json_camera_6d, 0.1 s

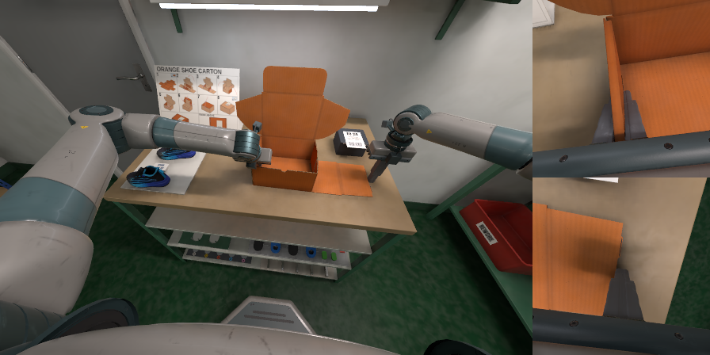R 418 5 705, 0 66 75, 99 11 -9, 0. L -35 -61 750, 8 11 99, 99 11 -9, 9. Base. Head 6 49. Camera 549, 0 -66 -75
{"right": {"position": [0.418, 0.005, 0.705], "rotation": [0.139, -0.747, 0.650, 0.990, 0.106, -0.089], "gripper": 0.000}, "left": {"position": [-0.035, -0.061, 0.750], "rotation": [0.119, -0.988, 0.102, 0.990, 0.110, -0.093], "gripper": 0.009}, "base": [0.000, 0.000, 0.000], "head": [0.098, 0.850]}

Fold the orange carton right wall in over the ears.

{"right": {"position": [0.417, -0.004, 0.697], "rotation": [0.139, -0.746, 0.652, 0.981, 0.195, 0.013], "gripper": 0.000}, "left": {"position": [-0.035, -0.057, 0.760], "rotation": [0.110, -0.991, 0.073, 0.991, 0.103, -0.086], "gripper": 0.000}, "base": [0.000, 0.000, 0.000], "head": [0.099, 0.850]}
